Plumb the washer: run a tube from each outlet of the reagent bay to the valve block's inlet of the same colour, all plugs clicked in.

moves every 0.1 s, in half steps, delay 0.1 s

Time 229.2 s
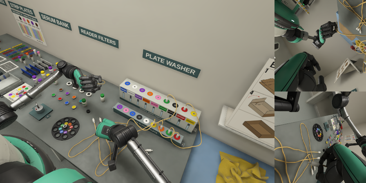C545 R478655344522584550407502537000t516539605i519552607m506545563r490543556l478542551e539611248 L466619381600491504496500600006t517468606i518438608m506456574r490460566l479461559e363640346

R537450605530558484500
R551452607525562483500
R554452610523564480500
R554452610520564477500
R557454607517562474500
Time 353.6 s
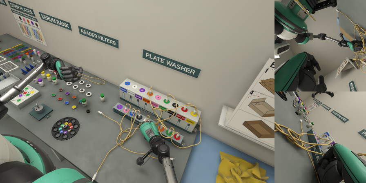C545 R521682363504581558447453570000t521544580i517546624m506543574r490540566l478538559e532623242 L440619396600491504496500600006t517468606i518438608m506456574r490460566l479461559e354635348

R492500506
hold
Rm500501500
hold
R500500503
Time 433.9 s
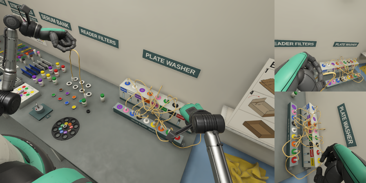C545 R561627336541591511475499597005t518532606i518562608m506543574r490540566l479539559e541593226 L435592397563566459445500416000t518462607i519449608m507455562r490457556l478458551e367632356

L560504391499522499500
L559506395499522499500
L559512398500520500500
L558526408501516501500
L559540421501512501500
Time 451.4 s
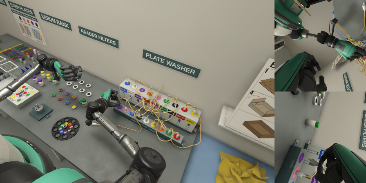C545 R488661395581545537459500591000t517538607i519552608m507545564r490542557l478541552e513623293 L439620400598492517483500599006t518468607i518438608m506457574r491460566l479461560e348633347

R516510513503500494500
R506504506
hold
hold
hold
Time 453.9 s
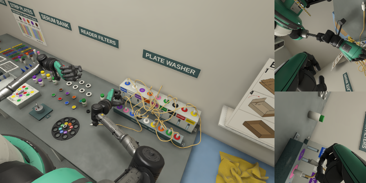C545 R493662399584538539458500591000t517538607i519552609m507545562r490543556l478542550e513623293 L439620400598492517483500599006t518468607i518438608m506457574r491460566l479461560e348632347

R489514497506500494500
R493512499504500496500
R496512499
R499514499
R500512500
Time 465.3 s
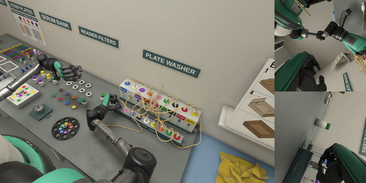C545 R488669397586533540458498591000t515538607i519552610m507545562r490543556l478542550e507626294 L439620400598492517483500599006t518468607i518438608m506457574r491460566l479461560e348632347

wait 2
R497498500t504516490i503485487m500500502r500499502l500499501
R494498500t503505496i501497494m500499506r500497503l501499502
Rt502496500i499508498m500499510r500498508l501498507
R493500499t502493500i498510499r500497506l501498508
R492500497t502493500i498510501m500498504r500500503
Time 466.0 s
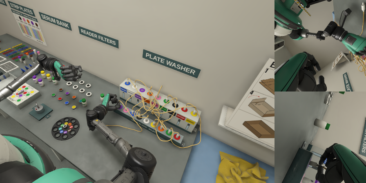C545 R487669397585533540458498591001t517535606i518558607m507544572r490540563l479540557e507626294 L439620400598492517483500599006t518468607i518438608m506457574r491460566l479461560e348632347

R489498494t501496500i500504500m499500502r500500502
R482496490497500500500t500499500i500501500m499500502r500500502
R465494479494502506500r500500502
R450492465492506517500r500500502
R439490445485510538500
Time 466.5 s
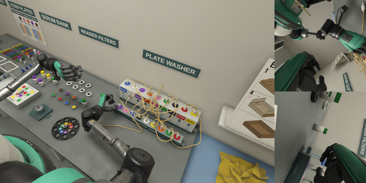C545 R481669394585537539459499591006t518531606i518563608m506543574r490540565l479539559e506627294 L439620401598492517483500599006t518468607i518438608m506457574r491460566l479461560e348632347

R438490432476516561500e503518480
R440492427472520576500e506520472
R446496429471522586500e507526462
R460504444473520589500
R473512462476520592500
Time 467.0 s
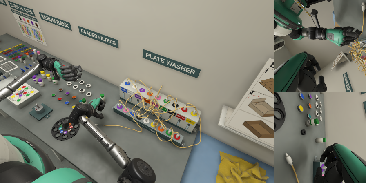C545 R464670376549586515474498597006t518531606i518563608m506543574r490540566l479539559e506633287 L438620400598492517483500599006t518468607i518438608m506457574r491460566l479461560e348632347

R483518475481520591500
R490526482485518589500
R494540486488516583500
R499550493490514575500
R500546497496512555500
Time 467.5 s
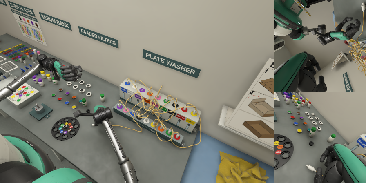C545 R457680369468595498492500600006t518531606i518563608m506543574r490540566l479539559e509641269 L439620400598492517483500599006t518468607i518438608m506457574r491460566l479461560e348633347

R503536500499508535500
R500520500500504517500
hold
hold
hold
R503508497499500499500
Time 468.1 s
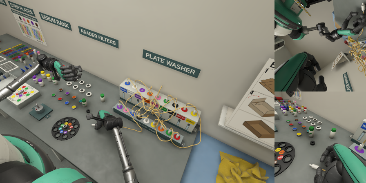C545 R456684369453588499496499600006t518531606i518563608m506543574r490540566l479539559e508642265 L439620400598492517483500599006t518468607i518438608m506457574r491460566l479461560e348633347

R506516494497502500500
R504520496
R501518499
R500514500
R500510500
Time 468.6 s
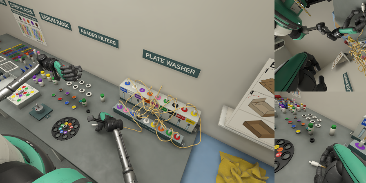C545 R457688368453588498497500600006t518531606i518563608m506543574r490540566l479539559e507643265 L439620400598492517483500599006t518468607i518438608m506457574r491460566l479461560e348633347

hold
hold
hold
R500502500
R500504500
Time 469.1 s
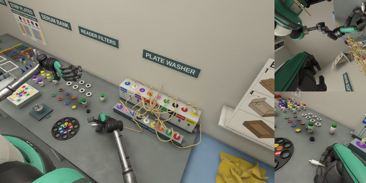C545 R457689369453588498497500600006t518531606i518563608m506543574r490540566l479539559e507643265 L439620400598492517483500599006t518468607i518438608m506457574r491460566l479461560e348633347

R500508500
R500500500
hold
Ri500499500
hold
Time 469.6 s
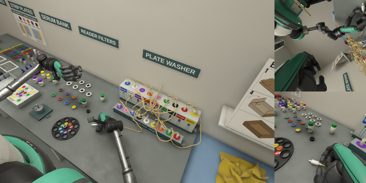C545 R457689369453588498497500600006t518531606i518563608m506543574r490540566l479539559e507643265 L439620400598492517483500599006t518468607i518438608m506457574r491460566l479461560e348633347

Rt500501501
hold
Rt499505500i500495500
R500502500
R500504500t500503500i501495500
Rt500502500i501495500
R500502500i501495500
Ri500495500
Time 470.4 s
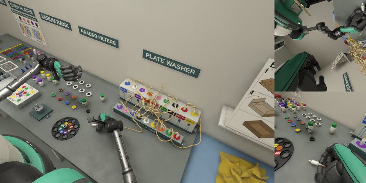C545 R457690369453588498497500600000t518536606i519557608m506543574r490540566l479539559e507643265 L439620400598492517483500599006t518468607i518438608m506457574r491460566l479461560e348633347

Rt500498500i500499500
Rt500501499i500497498m500500499r500501499
Rt500504498i501495497m500500497r500500497l500500498
Rt500506497i501494496
Ri501494497m500500497r500500497l501500497
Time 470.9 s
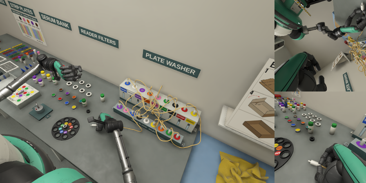C545 R457690369453588498497500600000t518537606i519553607m506543572r490540564l479539558e507643265 L439620400598492517483500599006t518468607i518438608m506457574r491460566l479461560e348633347

Rm500500497r500500497
R500496500500500497500t501510495i502491495m500500497r500500497l501501498
R500488500501500496500t501514492i503487491m500500497r500500497l500500498
R504470501501498487500t501514493i502488492m500500497r500500497l500500498
R511450503503494477500t501509496i502492495m500500497l500500498
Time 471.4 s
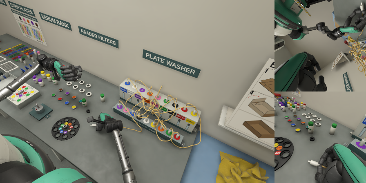C545 R457689369455589499497500600000t518537606i519552607m506543568r490540560l479540555e507643265 L439620400598492517483500599006t518468607i518438608m506457574r491460566l479461560e348633347

R518436507503488463500t501509495i502491495m500500497r500501498l500501498
R531428511505482449500t501512494i502489494m500500497l500501498
R540424517508478438500t502514493i503488492m500501498r500501498l500501498
R547422518511476432500t502516491i503486490r499501499
R547422518514476432500t502518489i504484488m500501499l500501499
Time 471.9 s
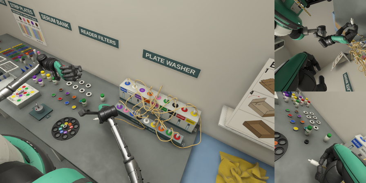C545 R467671372496600500483499599000t518538606i519552608m506544563r491541557l478541552e514635276 L439620400598492517483500599006t518468607i518438608m506457574r491460566l479461560e348633347

R548424520517476435500t502519488i504483487r499502499
R551430522517480441500
R555438529515486448500t502517490i504484489
R562448539511494460500t502512493i503488492m500501499r500501499l500500499
R569458549508502472500t501509495i502491495
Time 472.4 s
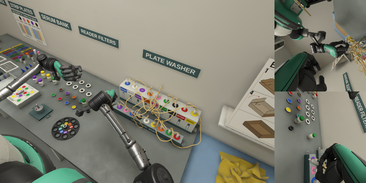C545 R481653378543589516466500594000t518538606i519552608m506545563r490543556l478542551e519626283 L439620400598492517483500599006t518468607i518438608m506457574r491460566l479461560e348633347

R572464555507508479500
R574464556507510482500t501510495i502490494e506468525
R574464556507510482500t501512493i502488492m500500501l501500501e504466527
R572466555507508482500r500500501
R565472551508498480500t501511494i502489493m500499502 L506500494500502500500
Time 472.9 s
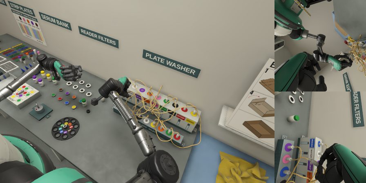C545 R501642392562576518472501596000t518538607i520552608m506546562r490543555l478542550e521617289 L439619401598492517483500599006t518468607i518438608m506457574r491460566l479461560e348632347

R554478545510482476500t501512493m500499502r500499502l501499502 L513500487e511510497
R540488537513460473500i502488492m500499502 L525498474500506500500e528522491
R527496530518438470500t501510495i502490494m500500502r500499502 L539498460500510500500e545532486
R520506523523428472500t501507497i502493496m500500503r500499502l500500502 L548498452501512499500e547528487
R516514521523428474500t500505498i501495497m500500503r500499502l500499502 L551498449501514499500e535518493
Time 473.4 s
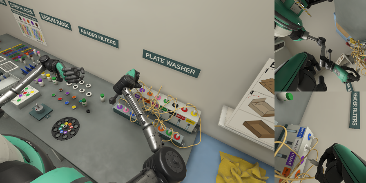C545 R514636405569556547444500583000t518538607i519552609m506544565r490542558l479541553e528612284 L445620394599492511489500599006t518468607i518438608m506457574r491460566l479461560e355638344

R514522523521442479500m500499503r500499503l500499503 L541498459500512500500
R514530523517460486500 L527500473500508500500
R511532520510478493500m500500502 L514500486
R509522514506492497500r500500501
R503514508
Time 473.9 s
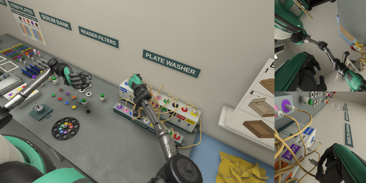C545 R517641412552539576417501556000t517538607i519552609m506543569r490541561l478540556e532608282 L453620386600491504496500600006t518468607i518438608m506457574r491460566l479461560e359639344

hold
Rr500500499
Rm500500499
hold
R501504504504500499500
R504510507507500496500
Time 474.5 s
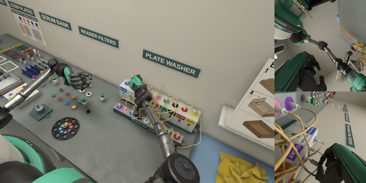C545 R518643413552538577417500556000t517538607i519552609m506544568r490541561l478540556e531609282 L453620386600491504496500600006t518468607i518438608m506457574r491460566l479461560e359639344

R509512511508500494500
R513508513508500494500
R511504514
R510502510
R507500507
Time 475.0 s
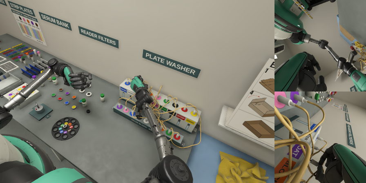C545 R520646416553531579417500555000t517538607i519552609m506544568r490541561l478540556e528614283 L453620386600491504496500600006t518468607i518438608m506457574r491460566l479461560e359639344

hold
hold
hold
R500500500501500501500
hold
R501506499501500501500
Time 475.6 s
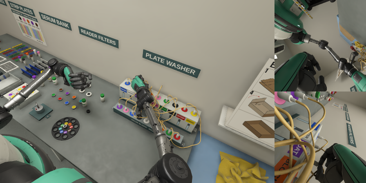C545 R521646416553531579417499556000t517538607i519552609m506544568r490541561l478540556e527614284 L453620386600491504496500600006t518468607i518438608m506457574r491460566l479461560e359639344

R501510499
R500512500
R499508499
R499508499
R500506500
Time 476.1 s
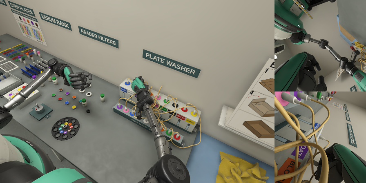C545 R521648416552531579417499555000t517538607i519552609m506544568r490541561l478540556e527615284 L453620386600491504496500600006t518468607i518438608m506457574r491460566l479461560e359639344

R500506500
R500506497t502506497i502493496m500500499r500501499l501501499
R497506494t502507496i502493495
R497506492t502508496i501492495
R496508487t502509495i500491494l500500499
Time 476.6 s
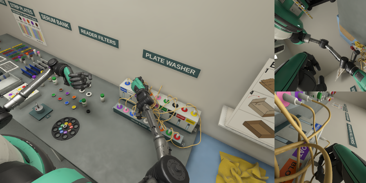C545 R520648416552531580417499555000t517538607i521552609m506544568r490542560l479541555e526616283 L453620386600491504496500600006t518468607i518438608m506457574r491460566l479461560e359639344

R494508486
R496510490t503510494i502490493
R497512494
Rt503511494i503489493
R500512497
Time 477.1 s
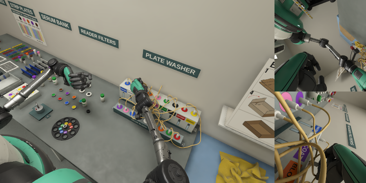C545 R520649414552530580417499555000t516538607i519552609m506544567r490542560l479541554e526618282 L453620386600491504496500600006t518468607i518438608m506457574r491460566l479461560e359639344

Rt503512493i503488492r500500499
hold
Rt503514492i503487491m500500499l500500499
R504516499
R506522497t504515491i504486490r500500499
R506524497i504485489m500501499
R506528497t504516490
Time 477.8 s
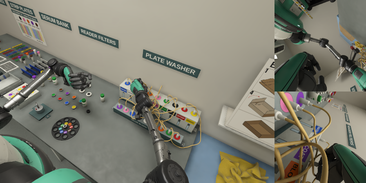C545 R520649414552530580417499555000t516538607i519553609m506544567r490542559l478541553e526618282 L453620386600491504496500600006t518468607i518438608m506457574r491460566l479461560e359639344

R508532497i504484488m500500499r500501499l500501499
R510536499
Rt504517489i504483487m500500499
R508528497
Rt504518488i504482486m500501499r499500499l501500499
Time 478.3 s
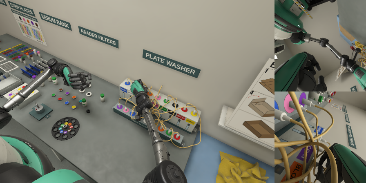C545 R520650414552530580416498555000t516538607i519553609m506545565r490543558l478542552e526619282 L452619386599491504496499600006t518468607i518438608m506457574r491460566l479461560e359639344

hold
R507526499t505520487i505481485m500500499r500500499
R504518501
R500506503
R499500504
R497496506
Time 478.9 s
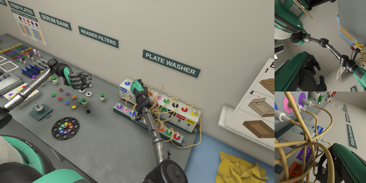C545 R520650414552531579417499556000t516538607i519553609m507545564r490542557l479541552e526618282 L453620386600491504496500600006t518468607i518438608m506457574r491460566l479461560e359640344

R497494506m500500499r500501499l500500499
hold
hold
R496496501
R494496500t503514491i503487490m500500502r499499502l500499501
Rt502503497i501500496m500500504r500496504l501499503
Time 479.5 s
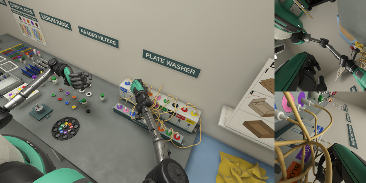C545 R520650414553531579417499556000t516538607i519552609m507545563r490543556l478541551e526618282 L453620386600491504496500600006t518468607i518438608m506457574r491460566l479461560e359639344

R493496499t501494501i499509499m500498508r500498508l501498507
R493496496t501493501i499510499m500499509r500499507l500499505
R494498494t500493501i498509501m500500507
R497496492t500495499i499503500m500500502r500500502l500500502
R494492489m500500501r500500502
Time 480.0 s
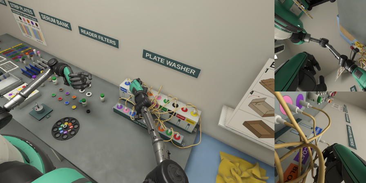C545 R518649414552531579417499555006t517531607i518562608m507544573r490540565l478539557e526618282 L453620386600491504496500600006t518468607i518438608m506457574r491460566l479461560e359639344

R487478479t501500499r500500501
R480464466t500502500l500500501
R477454449499502499500t500502500
R479448434497508500500
R484448414497514503500l501500501
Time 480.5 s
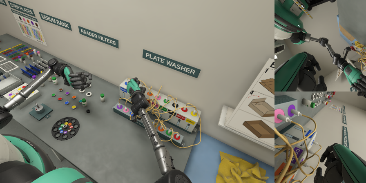C545 R514641405554531578417500556006t517531606i518562608m507543574r490540566l478539559e530618275 L453620386600491504496500600006t518468607i518438608m506457574r491460566l479461560e359639344

R491454398497520503500
R501466388499526501500
R509474385499530501500
R517482387499534501500e507502422
R518486397499532501500
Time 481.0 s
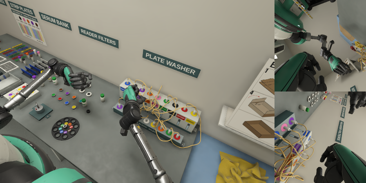C545 R514632377568534565431499572006t517532606i518562608m507543574r490540566l479539560e533621255 L453620386600491504496500600006t518468607i518438608m506457574r491460566l479461560e359639344

R512492422500524500500
R510496450499516499500
R506498477499510499500
hold
hold
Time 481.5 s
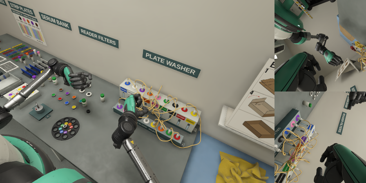C545 R517630362577534554443499582006t517532606i518562608m507543574r490540566l479539560e534620243 L453620386600491504496500600006t518468607i518438608m506457574r491460566l479461560e359640344

R500502500
hold
hold
hold
hold
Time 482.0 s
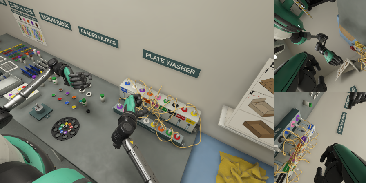C545 R517630362577534554443500582006t517532606i518562608m507543574r490540566l479539560e534620243 L453620386600491504496500600006t518468607i518438608m506457574r491460566l479461560e359640344

hold
hold
hold
hold
hold
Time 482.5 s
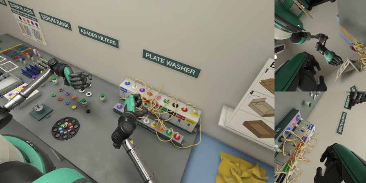C545 R517630362577534554443500582006t517532606i518562608m507543574r490540566l479539560e534620243 L453620386600491504496500600006t518468607i518438608m506457574r491460566l479461560e359640344

done
